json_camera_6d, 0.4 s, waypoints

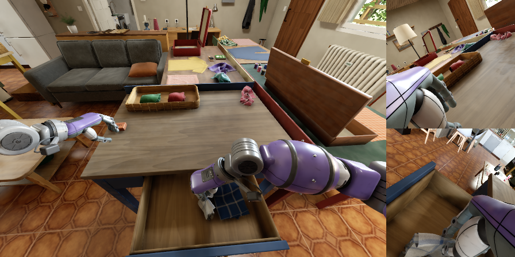R 35 225 439, 5 70 71, -99 10 -2, 0, tips 15 38 125, 27 50 126, 2 47 124, -10 43 56. L -308 22 485, 25 47 85, -32 87 -38, 26, tips 15 -26 124, 21 -67 126, 4 -68 125, -13 -68 122. Base. Head -5 45. Camera 1265, 0 -71 -71
{"right": {"position": [0.035, 0.225, 0.439], "rotation": [0.086, 0.704, -0.706, -0.995, 0.097, -0.024], "gripper": 0.000, "thumb": [0.015, 0.038, 0.125], "index": [0.027, 0.050, 0.126], "middle": [0.002, 0.047, 0.124], "ring": [-0.010, 0.043, 0.056]}, "left": {"position": [-0.308, 0.022, 0.485], "rotation": [0.915, 0.173, -0.364, -0.317, 0.867, -0.385], "gripper": 0.026, "thumb": [0.015, -0.026, 0.124], "index": [0.021, -0.067, 0.126], "middle": [0.004, -0.068, 0.125], "ring": [-0.013, -0.068, 0.122]}, "base": [0.000, 0.000, 0.000], "head": [-0.087, 0.786]}

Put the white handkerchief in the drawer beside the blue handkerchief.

{"right": {"position": [-0.059, 0.273, 0.475], "rotation": [0.086, 0.706, -0.703, -0.972, 0.213, 0.095], "gripper": 0.000, "thumb": [0.017, 0.062, 0.115], "index": [0.021, 0.038, 0.121], "middle": [0.005, 0.040, 0.120], "ring": [-0.010, 0.043, 0.056]}, "left": {"position": [-0.308, 0.022, 0.485], "rotation": [0.915, 0.173, -0.364, -0.317, 0.867, -0.385], "gripper": 0.027, "thumb": [0.015, -0.026, 0.124], "index": [0.021, -0.067, 0.126], "middle": [0.004, -0.068, 0.125], "ring": [-0.013, -0.067, 0.122]}, "base": [0.000, 0.000, 0.000], "head": [-0.087, 0.789]}
